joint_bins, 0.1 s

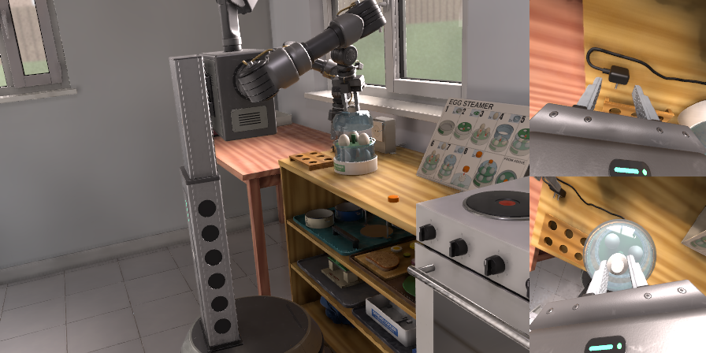R joints 114 4 -100 105 -67 9 -33, 486 30 247, 18 18 -97, 72 -69 0, 33. L joints 98 34 -121 81 -72 19 -38, 542 338 68, -19 -2 -98, 10 -99 0, 55. Torso joints 728. Base. Camera -300 -1758 557, 22 94 -27, 96 -26 -9

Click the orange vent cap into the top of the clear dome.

124 128 126 129 129 123 128 68 125 127 128 126 130 127 127 127 128 128 128 128
